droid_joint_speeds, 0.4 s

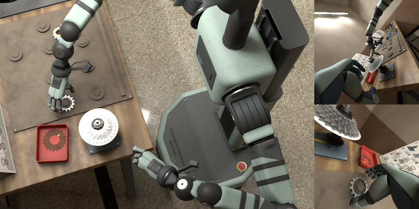R joints 103 34 64 83 33 -15 -75, 584 -101 892, -8 11 -99, 69 72 2, 73, tips 13 -3 104, 18 82 105, 3 82 105, -11 83 102. L joints 165 101 28 133 42 -15 -97, 405 208 1000, 27 -39 -88, -50 73 -48, 31, tips 13 -9 91, 13 -69 91, 5 -37 62, -8 -34 56. Torso joints 695. Base. Camera 506 592 2453, -13 -35 -93, -95 31 1

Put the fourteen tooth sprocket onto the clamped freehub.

[-0.10, 0.00, -0.04, 0.00, -0.12, 0.06, -0.06, 0.09, 0.000, 0.000, 0.000, 0.000, 0.000, 0.000, 0.000, 0.000, 0.000, 0.000, 0.000, 0.000, 0.00, 0.00, 0.00, 0.00, 0.00, 0.00, 0.00, 0.62, 0.000, 0.000, 0.000, 0.000, 0.000, 0.000, 0.000, 0.000, 0.000, 0.000, 0.000, 0.000, 0.000, 0.000, 0.000, 0.000]
